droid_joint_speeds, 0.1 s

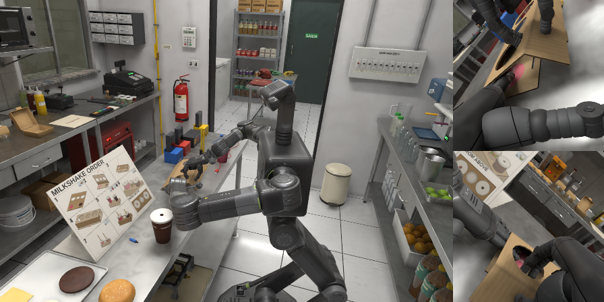R joints 47 73 -61 143 24 -78 77, 385 -262 940, 20 -2 -98, 97 -10 20, 27, tips 15 25 124, 24 68 126, 7 68 126, -10 43 57, -21 41 52. L joints 79 8 -101 83 69 -32 12, 446 -162 851, 5 -13 -99, -32 94 -14, 96, tips 115 7 57, 28 -149 90, 5 -157 97, -13 -149 93, -39 -125 83. Torso joints 304. Base. Camera 221 1055 1709, 0 -91 -42, -100 -1 4

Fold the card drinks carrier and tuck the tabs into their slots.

[0.00, 0.00, 0.00, 0.00, 0.00, 0.00, 0.00, 0.88, 0.010, 0.062, -0.029, -0.009, -0.034, -0.010, 0.001, -0.020, -0.021, 0.000, 0.000, 0.000, 0.000, 0.000, 0.000, 0.00, 0.00, 0.00, 0.00, 0.00, 0.00, 0.00, 0.00, 0.000, 0.000, 0.000, 0.000, 0.054, 0.066, 0.000, 0.000, 0.000, -0.009, 0.002, 0.006, 0.000, 0.000, 0.000, 0.000, 0.000, 0.000, 0.00]
